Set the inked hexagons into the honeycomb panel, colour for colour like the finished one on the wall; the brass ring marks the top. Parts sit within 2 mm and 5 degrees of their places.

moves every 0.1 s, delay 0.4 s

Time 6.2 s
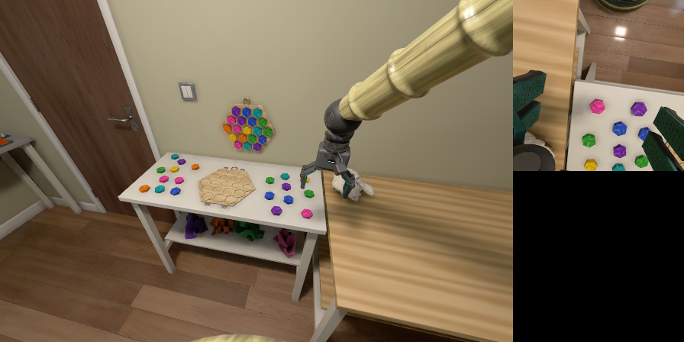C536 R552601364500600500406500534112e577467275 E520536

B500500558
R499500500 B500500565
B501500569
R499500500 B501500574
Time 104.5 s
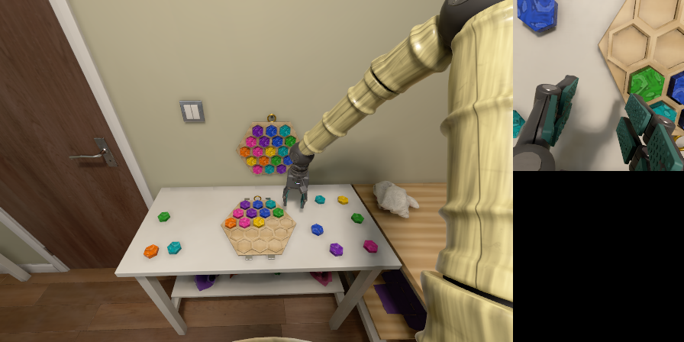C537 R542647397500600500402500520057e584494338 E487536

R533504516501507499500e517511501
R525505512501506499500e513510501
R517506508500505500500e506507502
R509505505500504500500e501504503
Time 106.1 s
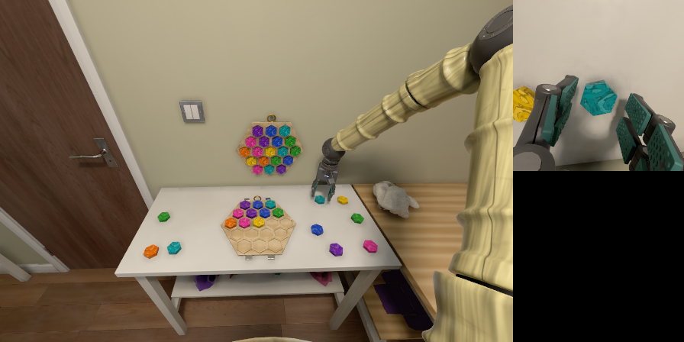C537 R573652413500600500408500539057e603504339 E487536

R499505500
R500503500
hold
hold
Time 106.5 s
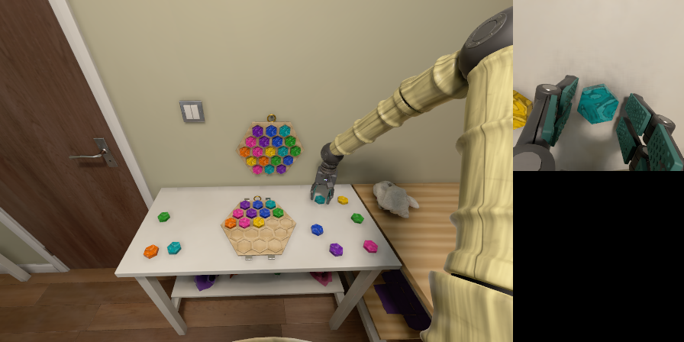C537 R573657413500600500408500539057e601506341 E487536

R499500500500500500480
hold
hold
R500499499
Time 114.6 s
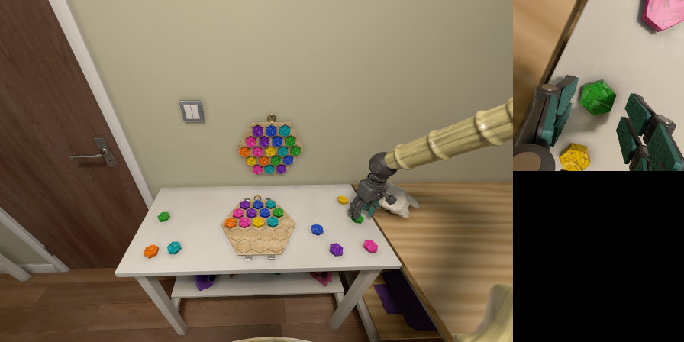C537 R606651385500600500403499474057e637504310 E487536

R500510500e503507505
R500506500e504506502
R499503500e502503501
R499502499e499501501
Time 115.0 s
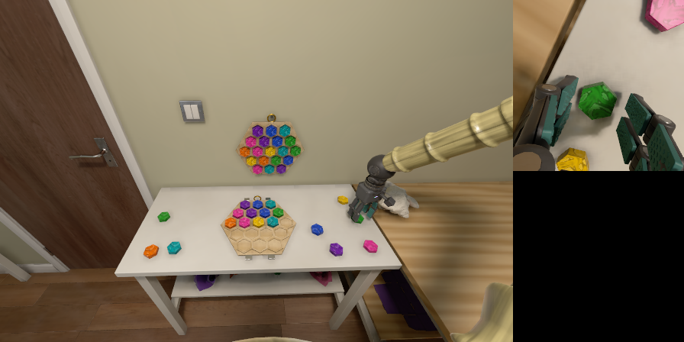C537 R606654385500600500404500473057e636505313 E487536

Re499500501
hold
R499499500500500500480
R499500500
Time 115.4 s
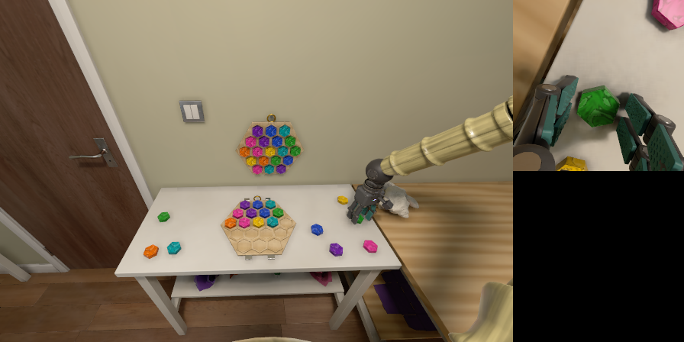C537 R606658385500600500404500473057e637508315 E487536

hold
hold
hold
R500499500500500500492
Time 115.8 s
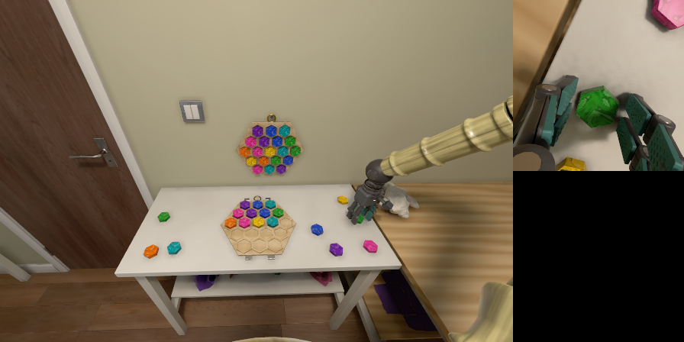C537 R606658385500600500404500473056e637508315 E487536

hold
hold
hold
hold
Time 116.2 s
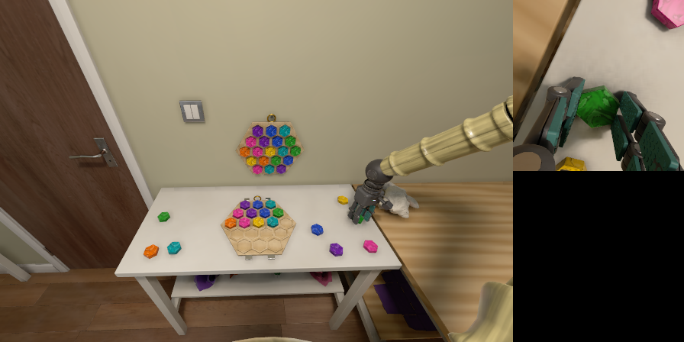C537 R606658385500600500404500473043e637508315 E487536

hold
R498499499
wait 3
R500495500
R499489500
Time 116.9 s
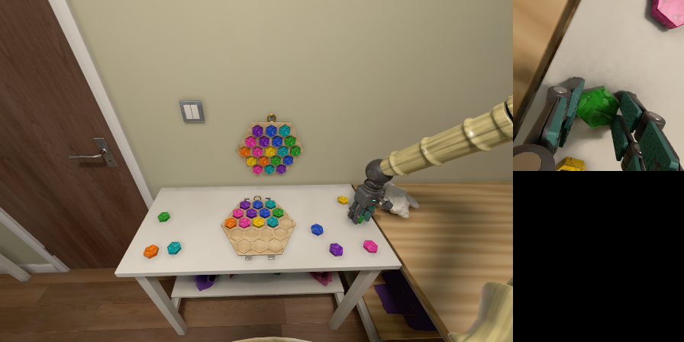C537 R606658385500600500404500473043e636508315 E487536

R497484499500501500500
R493481499500502500500
R483480499500503500500
R471481498500504500500e484484501
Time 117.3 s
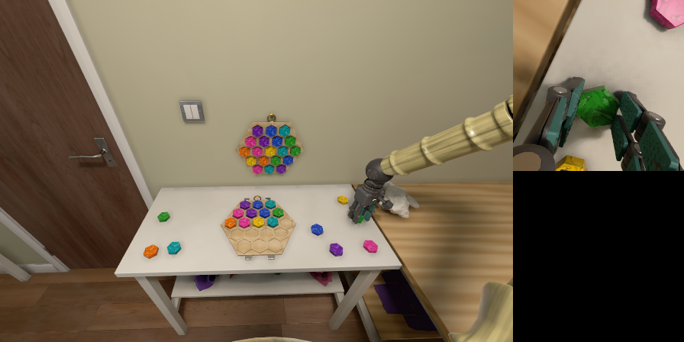C537 R606657385500600500404500473043e636507314 E487536

R457484496500504500500e477483507
R448487495500503500500e469482513
R444492495500503500500e463483518
R442497496500504501500e461487521
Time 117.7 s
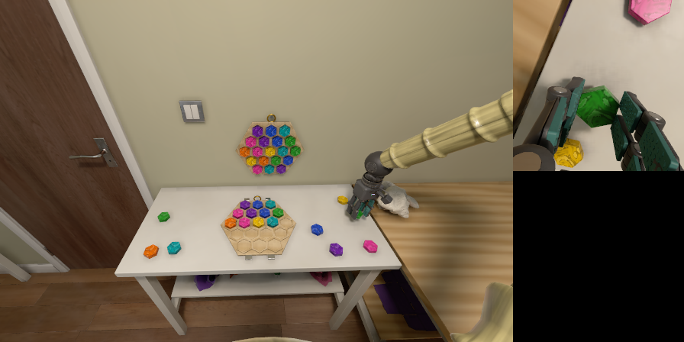C537 R601649385500600500403500476043e634502312 E487536

R443500495500504501500e460489521
R443500495500504501500e458490520
R443500495500504501500e457492519
R444501496500504501500e456493518
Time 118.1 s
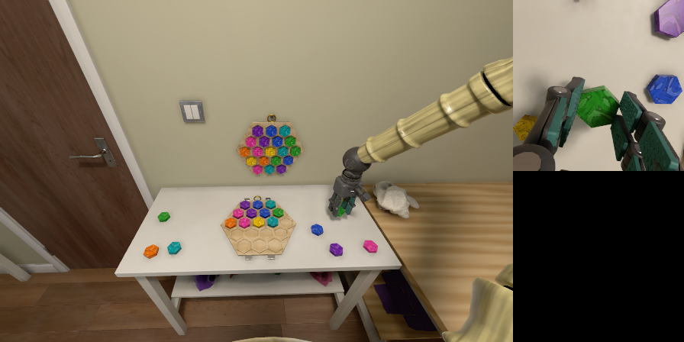C537 R579645383501600500402501482043e621494317 E487536

R446503495500504501500e457495517
R450504496500503501500e459497516
R458505496500504501500e463499513
R467505498500504501500e471501510
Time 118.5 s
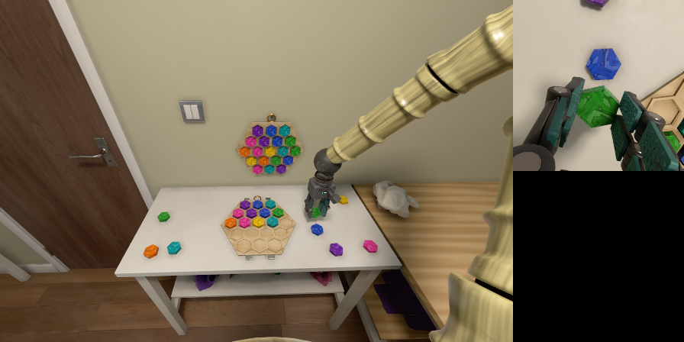C537 R555645381501600500401501488043e601489326 E487536

R479505498500503501500e481502507
R488505499500502501500e488502506
R494503499e495502504
R498501500e499501501
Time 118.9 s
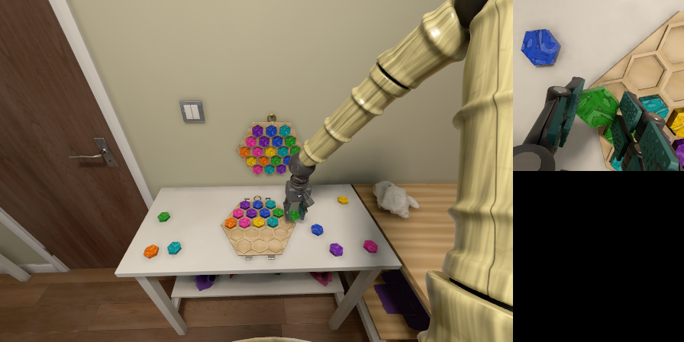C537 R535647379501600500400501494043e582487333 E487536

hold
hold
R500499500
hold
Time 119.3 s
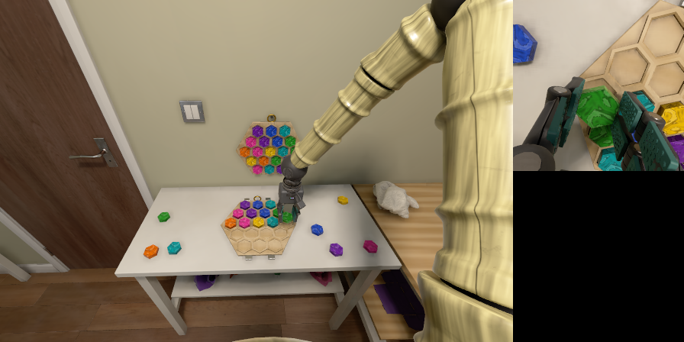C537 R530649378500600500400500496043e575488336 E487536

R500502500
R501507500
R501511500
R500512500e492506507
R500511500501500499500e492505507
R500509500e494505506
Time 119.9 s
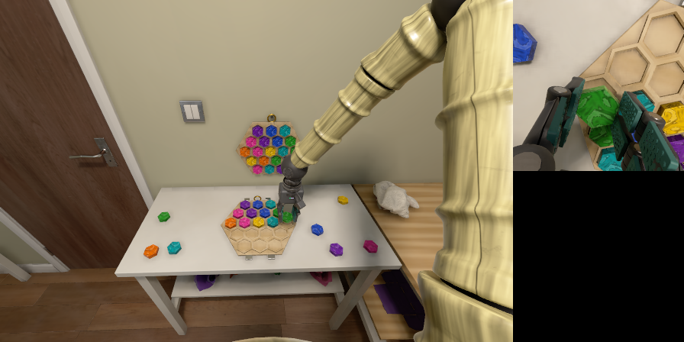C536 R530649378500600500400500496043e575488336 E487536

R499506500e495503504
R499505499e497503503
R500503499e498502502
Re499501501
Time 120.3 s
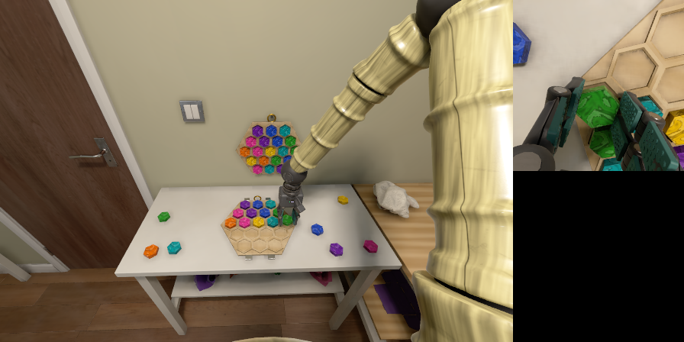C537 R531654378500600500400500496043e572491339 E487536

hold
hold
R500501500500500500510
hold
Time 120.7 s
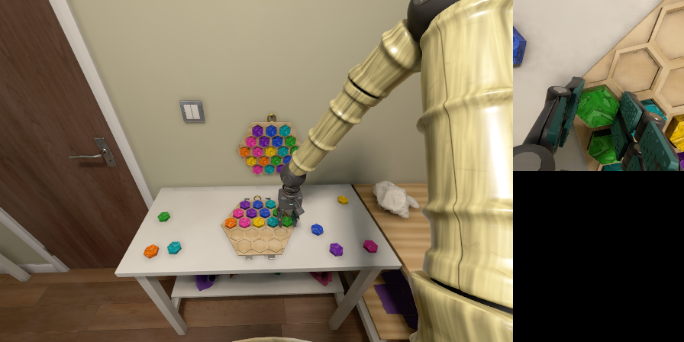C536 R531656378501600500400501496043e571492340 E487536

R501500500
R499498500
R499494500
R499490500500500500493
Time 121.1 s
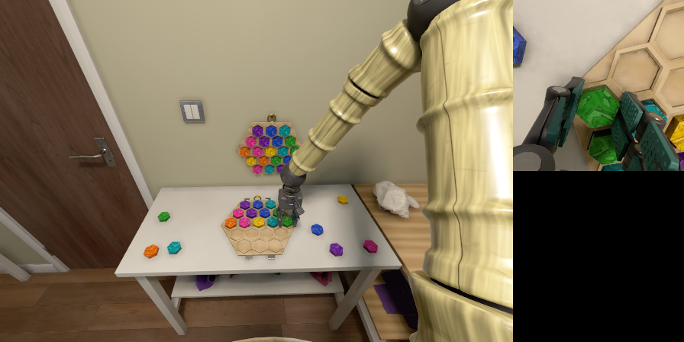C537 R531656378501600500400501496050e571492340 E487536

R501485501500502500500
R504482502500503501506
R513483506500503500500
R523488510500504500500
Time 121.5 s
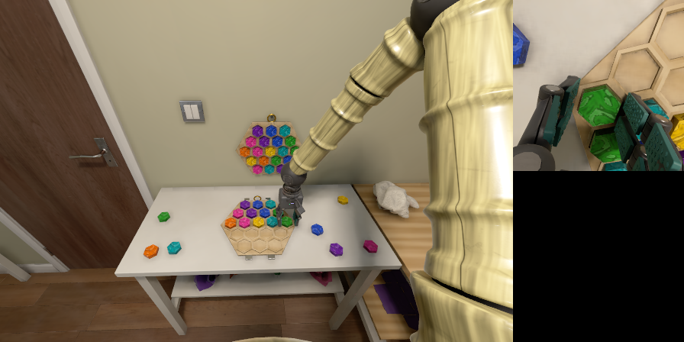C537 R531655378501600500400501496053e571491339 E487536

R533493516500505500500
R541498520500505500500e536508496
R544500521500504500500e538511496
R545500521500504500500e534511495
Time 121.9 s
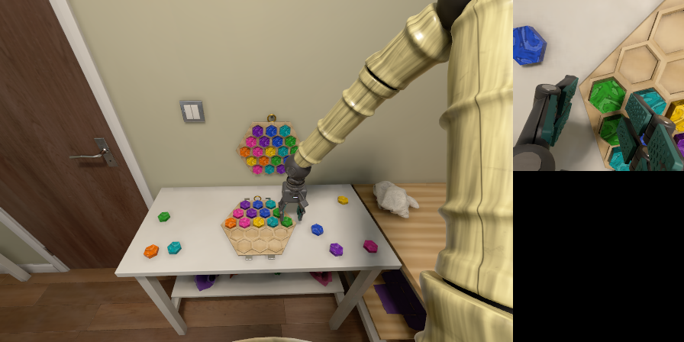C536 R535648381500600501400500500057e577488335 E487536

R544499520500504499500e531511495
R543499521500505499500
R544500521500505499500
R544500521500504500500
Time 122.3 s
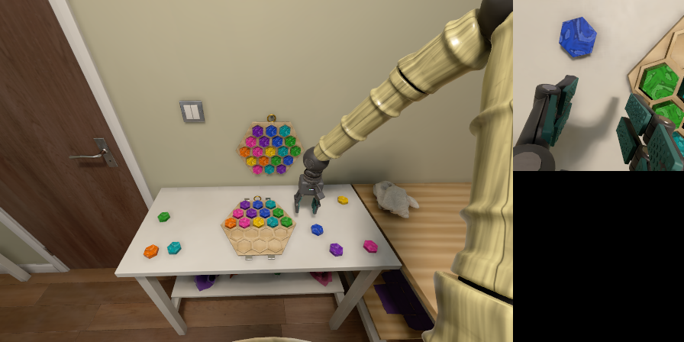C537 R552647389500600500400500507057e592491333 E487536

R544500520501504500500e527513495
R544501520501504499500e525515496
R541503519500504499500e521515498
R538504518500505499500e518515500
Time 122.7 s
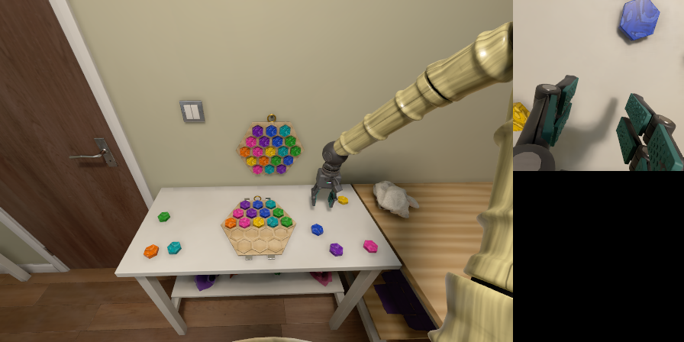C537 R571647398500600500401500514057e605496330 E487536

R532505516500505499500
R525505512500504499500
R516505508501503500500
R509504504501502500500
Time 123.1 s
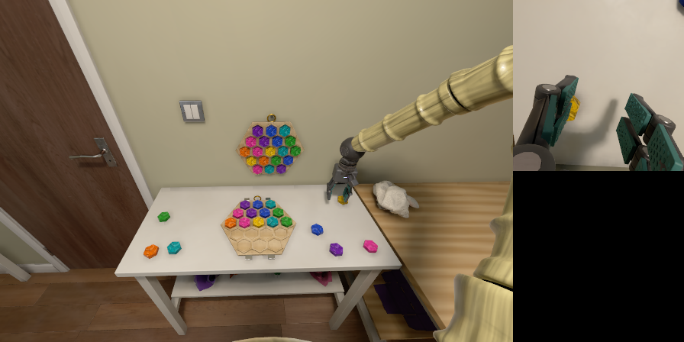C537 R590648407500600500402500520057e617503328 E487536

R504503501
R500501500500501499500
R499499500
hold
